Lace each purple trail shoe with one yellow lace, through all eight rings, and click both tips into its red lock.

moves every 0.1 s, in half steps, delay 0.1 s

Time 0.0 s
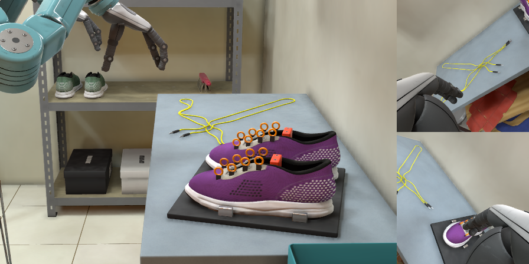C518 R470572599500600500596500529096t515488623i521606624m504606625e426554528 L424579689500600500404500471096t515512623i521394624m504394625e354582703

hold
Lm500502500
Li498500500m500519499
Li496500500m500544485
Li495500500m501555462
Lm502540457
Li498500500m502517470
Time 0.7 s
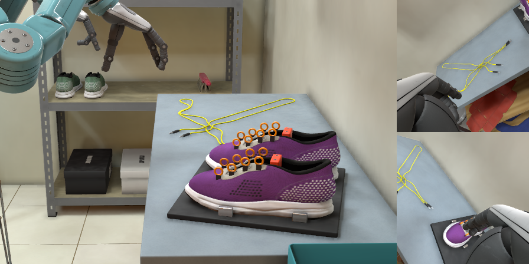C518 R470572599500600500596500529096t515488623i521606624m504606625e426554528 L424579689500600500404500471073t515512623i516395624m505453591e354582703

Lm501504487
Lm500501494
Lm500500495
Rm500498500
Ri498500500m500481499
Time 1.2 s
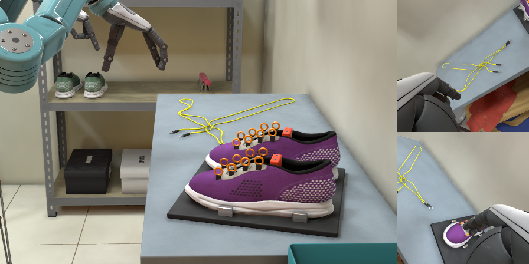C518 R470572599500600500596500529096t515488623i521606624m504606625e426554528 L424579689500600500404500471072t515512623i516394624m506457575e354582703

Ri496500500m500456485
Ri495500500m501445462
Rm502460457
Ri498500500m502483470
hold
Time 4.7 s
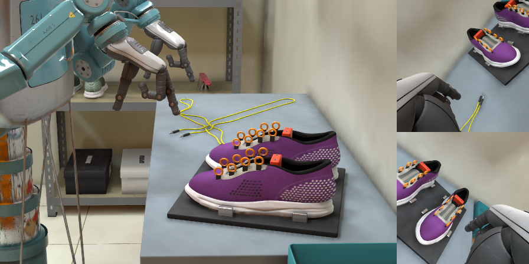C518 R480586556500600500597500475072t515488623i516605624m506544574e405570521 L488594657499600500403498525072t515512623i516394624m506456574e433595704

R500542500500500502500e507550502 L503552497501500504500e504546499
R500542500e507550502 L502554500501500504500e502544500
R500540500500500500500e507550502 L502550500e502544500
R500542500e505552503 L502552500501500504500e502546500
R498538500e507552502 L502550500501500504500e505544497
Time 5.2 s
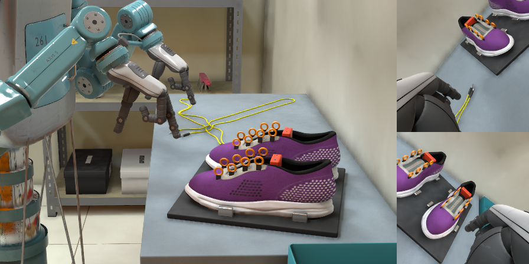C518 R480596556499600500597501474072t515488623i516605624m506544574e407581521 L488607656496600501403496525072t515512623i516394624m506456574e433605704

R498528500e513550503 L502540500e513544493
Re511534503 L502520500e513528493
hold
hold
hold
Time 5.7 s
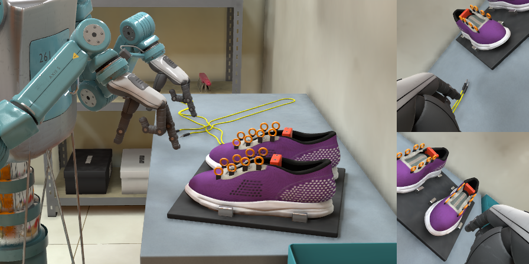C518 R480600556500600500597500474072t515488623i516605624m506544574e409591522 L489613656495600501403494525072t515512623i516394624m506456574e436613703

R500502500500500500500
R502502500
Rt500504501i500496501 L503502505t500496501i500504501
Rt500510501i500491501 L513504517498504500500t500490501i500509501
Rt500511501i500488501 L529510534496508501500t500489501i500512501
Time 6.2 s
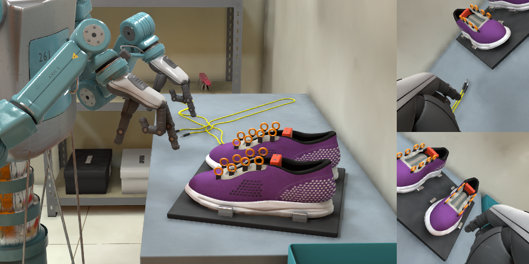C518 R480600556500600500597500474068t515490624i516602625m506544574e409590522 L489613657494600501404494526068t515510624i516397625m506456574e435613704

Rt500511500i500487496 L547516556494512501500t500489500i500513496
Rt500511495i500487489 L560520576492514502500t500489495i500513489
Rt500512488i501487483 L568520584490514502500t500488488i501513483
Rt501512483i501489487 L571520585490516502500t501488483i501511487
Rt501509487i501490494 L569522586490516500500t501491487i501510494
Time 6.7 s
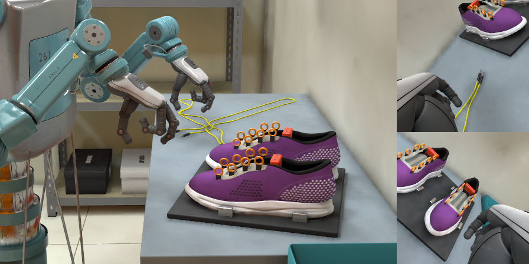C518 R480600556500600500597500474035t516511617i516579611m506544574e409591522 L503618674492600495407494537036t516489617i516421611m506456574e435610716

Rt501511493i501490499 L569522586490516500500t501489493i501510499
Rt500510498i501488500 L569524586490516500500t500490498
Rt501511499i501492500 L570526584490518500500t501489499i500505499e535476526
Ri501494500 L567530580490520500500t500498500i500502499e542474518
Rt501505500 L557530570490518500500t500499498i501506497m500500498
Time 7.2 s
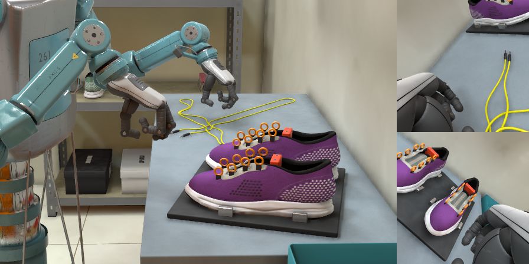C518 R480600556500600500597500474012t517527607i518564608m506544574e409591522 L521624695489599487414497552014t517474607i517433608m506456574e441603727

Rt500504500i500499499 L540524552492514500500t499504500i500502501m500500501
Rt499498499i500495498m500500499 L524516531496510501500t500498500i500501501m500500501
Rt500497500i500499500m499500500 L512506514t501497500
Rt500502500m500500501 Lt501496500
Rt501505499i501497499m500500499 Lt501496499i501505498m500500499
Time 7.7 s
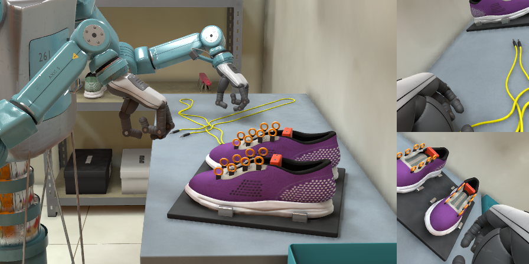C518 R480600556500600500597500474008t517528606i518560607m506543574e409590522 L529628705487598483420499560012t517472606i518435608m506457574e449598729

Rt500501500i499501500m501500500 Lt500499500i500501500m500499500
Rt500501500i499501500 Li500499500m500499500
Rm500500501 Lm500500501
L500504498
Rt500501500 L497512495
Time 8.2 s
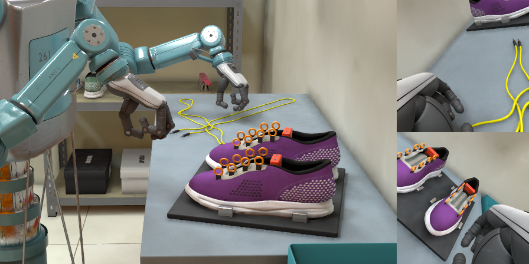C518 R480600556500600500597500474005t517532606i518561608m507543574e409590522 L529628705487598484420499560010t517471606i518436607m506456575e449598729

L493522489
L492530483
L492534483
L494530491
L497520497
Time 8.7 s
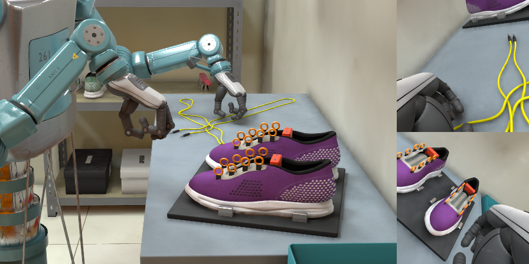C518 R480600556500600500597500474004t518533606i518561608m506543574e409590522 L527635702487598484420499560010t517471606i518435607m506456575e446601727

L500514498
L500508500
L500504500
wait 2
Lt500496501i500504501
L500500500
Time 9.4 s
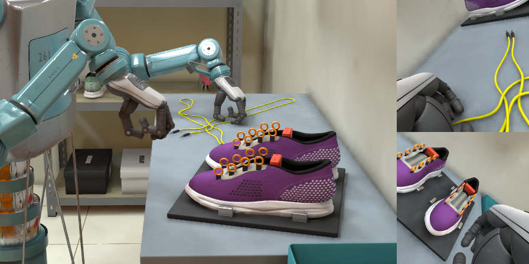C518 R480600556500600500597500474004t518533606i518561608m506543574e409590522 L527637701487598484420499560009t518470606i518436607m506456575e446601727

Lt500496500i500505500
Lt500497500i501505500
Li501505500
Lt500498500i501505500
Lt500498500i500505500
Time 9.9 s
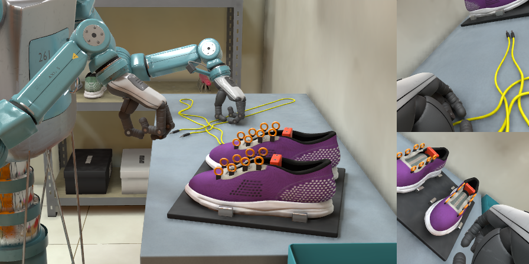C518 R480600556500600500597500474004t518533606i518561608m506543574e409590522 L527637701487598484420499560001t518466606i519443608m506456575e446601727

Lt500497500i500505500
Lt500497500i500505499
Lt500497500i501505499
Lt500497500
Lt500496500i501504499
Lt500498500i500501500
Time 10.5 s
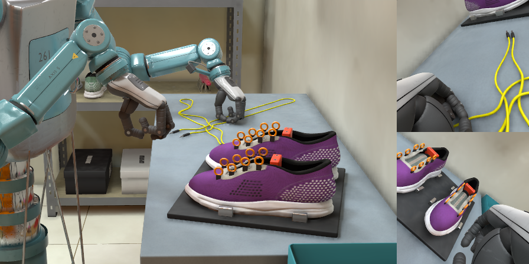C518 R480600556500600500597500474004t518533606i518561608m506543574e409590522 L527637702487598484420499560000t518462607i520449609m506457575e446601727

Lt500496498i500504497m500500499
Lt500492495i501508494m500500497
Lt501489493i502511492
Lm500500497
Lm500500497
Lm500500497
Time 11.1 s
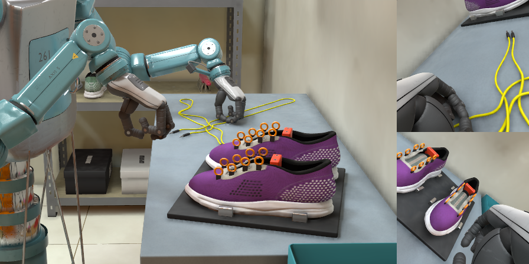C518 R480600556500600500597500474004t518533606i518561608m506543574e409590522 L527637701487598484420499560000t518462607i520450608m506456571e446601727

Lm500500497
Lm500500497
Lm500500497
Lm500500497
Lm500500497
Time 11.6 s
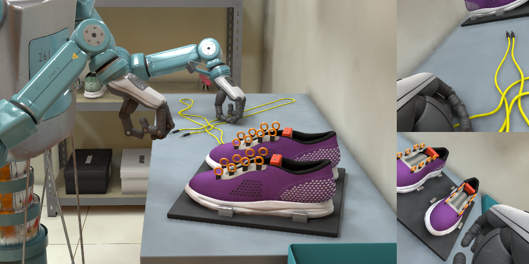C518 R480600556500600500597500474004t518533606i518561608m506543574e409590522 L527637701487598484420499560000t518462607i520450608m506456566e446601727

hold
Lm500499498
L500496500
L500480500
L500462500t500490494i501510493
L501446498t500493496i501507495
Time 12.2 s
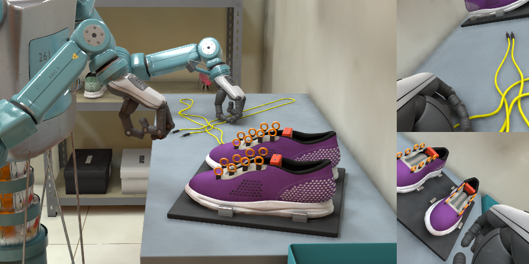C518 R480600556500600500597500474004t518533606i518561608m506543574e409590522 L527634701487598484420499560000t518462607i520450608m506455563e446600728

L503436495t500495497i501505496
L505432495
L503432495
L503430495e526486504
L505430495i498505497
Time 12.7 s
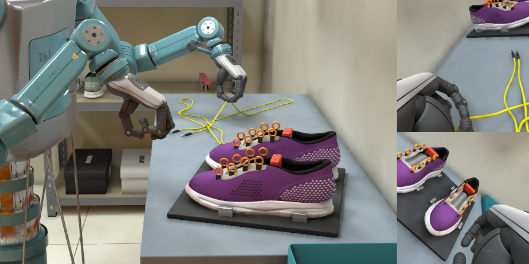C518 R480600556500600500597500474004t518533606i518561608m506543574e409590522 L528619700487598484420499560000t519462607i522450608m506455563e450597730

L504430493
L504430493
L502430493
L502430493498500500500
L505430495e530466511
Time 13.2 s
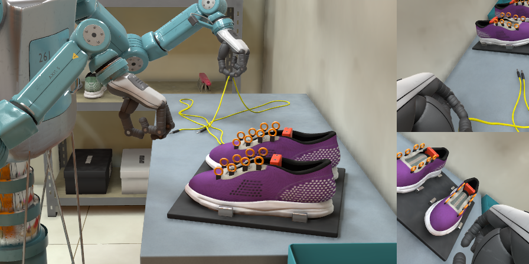C518 R480600556500600500597500474004t518533606i518561608m506543574e409591522 L529601699487598484420499560000t518462607i519449608m506455563e458592731

L505432495e525454525
L503440495e518450533
L501452496e513460528
L501474498
hold
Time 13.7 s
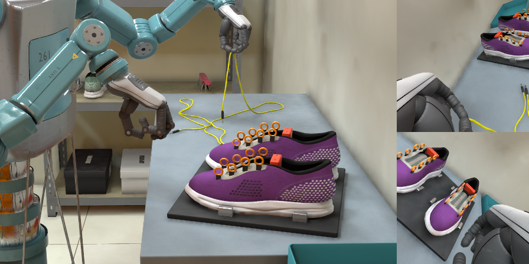C518 R480600556500600500597500474004t518533606i518561608m506543574e409591522 L529585697487598484420499560000t518462607i519449608m506455563e463581737

hold
hold
hold
hold
hold
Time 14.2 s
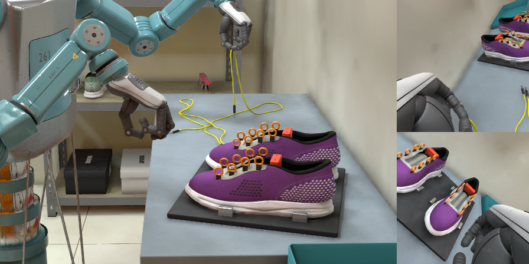C518 R480600556500600500597500474004t518533606i518561608m506543574e409591522 L530584697487598483420500560000t518462607i519449608m506455563e464580737

hold
hold
hold
hold
hold
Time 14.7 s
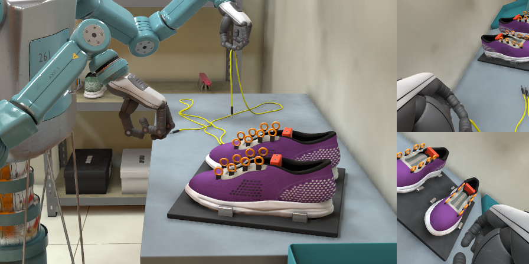C518 R480600556500600500597500474004t518533606i518561608m506543574e409591522 L530584697487598483420500560000t518462607i519449608m506455563e464581737

hold
hold
hold
hold
hold
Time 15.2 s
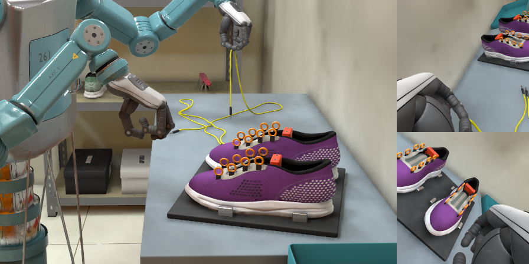C518 R480600556500600500597500474004t518533606i518561608m506543574e409591522 L530584697487598483420500560000t518462607i519449608m506455563e464581737

hold
hold
hold
hold
hold
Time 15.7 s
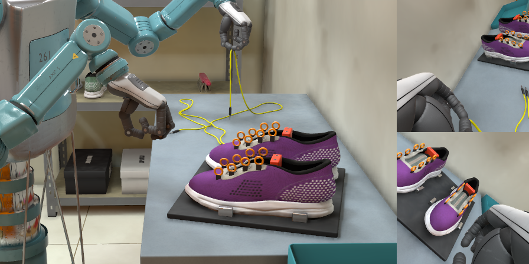C518 R480600556500600500597500474004t518533606i518561608m506543574e409591522 L530584697487598483420500560000t518462607i519449608m506455563e464581737

hold
hold
hold
hold
hold
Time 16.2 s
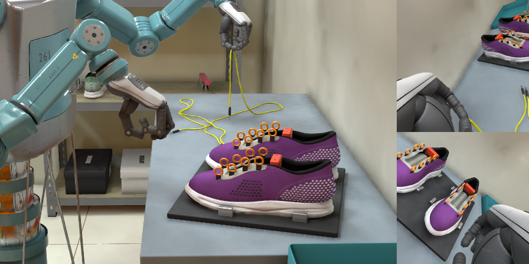C518 R480600556500600500597500474004t518533606i518561608m506543574e409591522 L530584697487598483420500560000t518462607i519449608m506455563e464581737

hold
hold
hold
L504500484500498500500
L508502467500494500500
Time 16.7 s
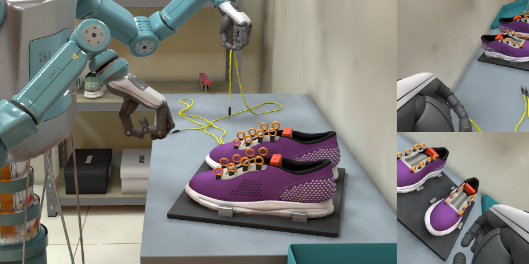C518 R480600556500600500597500474004t518533606i518561608m506543574e409591522 L530584697487598483420500560000t518462607i519449608m506455563e464581737

L516502440500488500500
L523502418500484500500
L527502403500480498500
L528502398500480498500
L526502399500480500500i501506496
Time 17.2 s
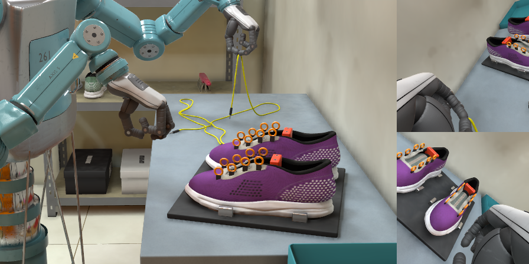C518 R480600556500600500597500474004t518533606i518561608m506543574e409591522 L534584681489598482414499550000t518462607i519449608m506455563e470582729

L528502398500480500500t500493497i501507496
L528504398500478500500t501492496i502508495
L527504401500480498500t501493496i502507495
L525506409500482498500t501492496i502508495
L522510422500484498500t501491495i502509494
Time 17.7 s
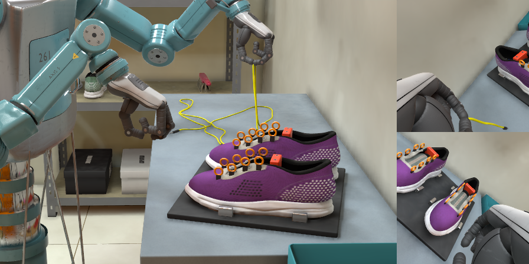C518 R480600556500600500597500474004t518533606i518561608m506543574e409591522 L541585654492598481406499534000t518462607i519450608m506455563e479582710

L515518451500488498500t501492496i502508495
L509526479t501493496i502507495
L507532502500498500500t500495497i501505496
L506534515
L506532525
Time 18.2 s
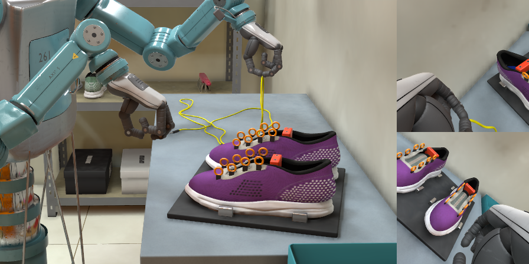C518 R480600556500600500597500474004t518533606i518561608m506543574e409591522 L545591644494598480403499525000t518462607i519450608m506455563e480584702

L506532533
L507532537
L510530539
L510530539
L509534537
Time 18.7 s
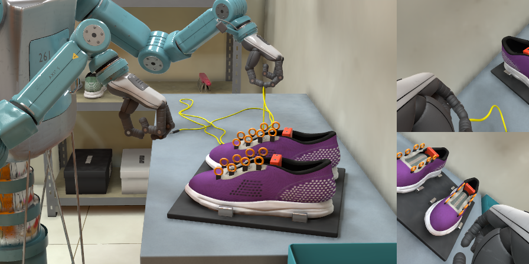C518 R480600556500600500597500474004t518533606i518561608m506543574e409591522 L547599652494598480403500525000t518462607i519449608m506455563e476587709

L509536535
L508538533
L508538533
L508538533
L508538533
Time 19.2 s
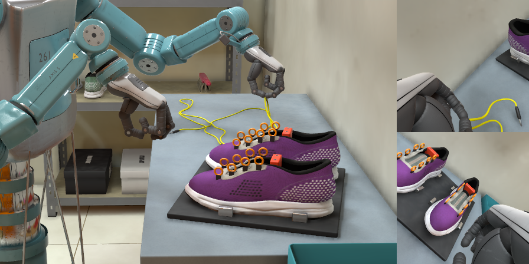C518 R480600556500600500597500474004t518533606i518561608m506543574e409591522 L549608660494598480403499525000t518462607i519449608m506455563e473589713

L508538533
L508538531
L508538531
L508538533
L508540533
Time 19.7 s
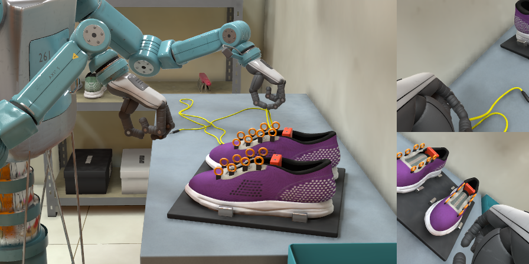C518 R480600556500600500597500474004t518533606i518561608m506543574e409591522 L552618669494598480403500525000t518462607i519449608m506455563e469591717

L508538533
L508538533
L508538533
L508538531
L508536531
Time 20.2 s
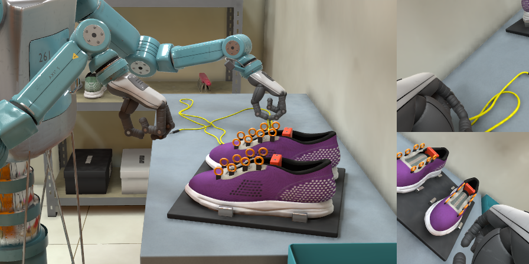C518 R480600556500600500597500474004t518533606i518561608m506543574e409591522 L554629678494598480403499525000t518462607i519449608m506455563e466592720

L507534529
L506526523
L503518514
L501508506
hold
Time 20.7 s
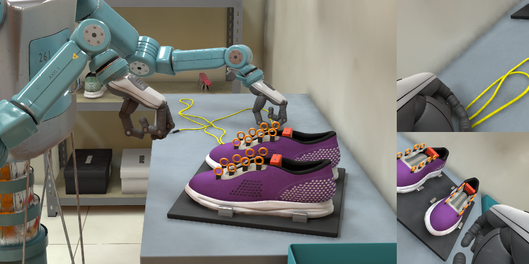C518 R480600556500600500597500474004t518533606i518561608m506543574e409591522 L556635684494598480403500525000t518462607i519449608m506455563e466592720

hold
hold
hold
hold
hold
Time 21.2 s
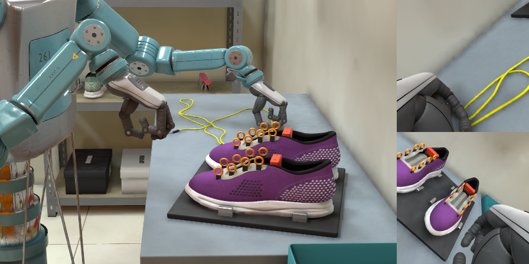C518 R480600556500600500597500474004t518533606i518561608m506543574e409591522 L556636684494598480403500525000t518462607i519449608m506455563e466592720

hold
hold
hold
hold
hold
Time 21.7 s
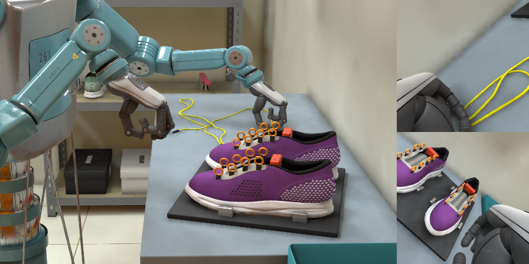C518 R480600556500600500597500474004t518533606i518561608m506543574e409591522 L556636684494598480403500525000t518462607i519449608m506455563e466592720

hold
hold
hold
hold
hold
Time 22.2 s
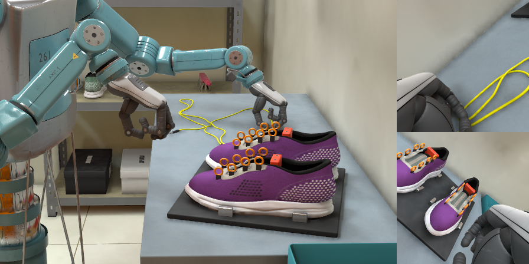C518 R480600556500600500597500474004t518533606i518561608m506543574e409591522 L556636684494598480403500525000t518462607i519449608m506455563e466592720

hold
hold
hold
hold
hold
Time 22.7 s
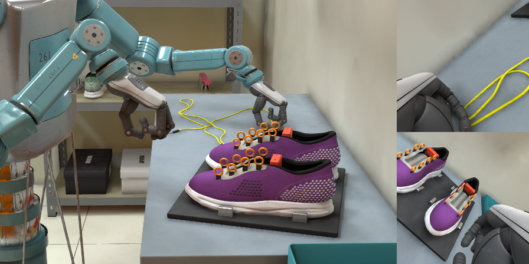C518 R480600556500600500597500474004t518533606i518561608m506543574e409591522 L556636684494598480403500525000t518462607i519449608m506455563e466592720

hold
hold
hold
hold
hold
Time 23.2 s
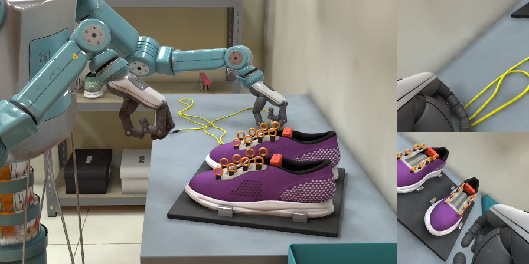C518 R480600556500600500597500474004t518533606i518561608m506543574e409591522 L556636684494598480403500525000t518462607i519449608m506455563e466592720

hold
hold
hold
hold
hold
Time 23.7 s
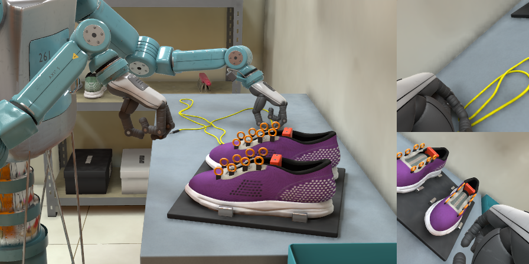C518 R480600556500600500597500474004t518533606i518561608m506543574e409591522 L556636684494598480403500525000t518462607i519449608m506455563e466592720

hold
Li501505497
Lt500499498i500499498m500500502
Lt500506501i499491500m500501507
Lt500509501i499487500
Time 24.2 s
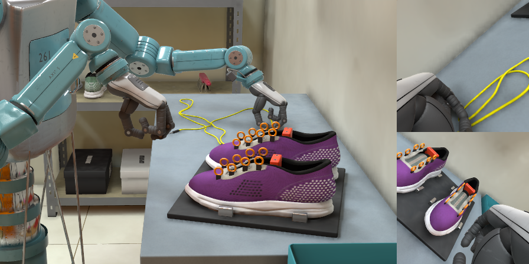C518 R480600556500600500597500474004t518533606i518561608m506543574e409591522 L556636684494598480403500525000t518462606i519449608m506455563e466592720

Li499489501m500501508
Li499494500m500500505
Lt500502499m500500504
hold
hold
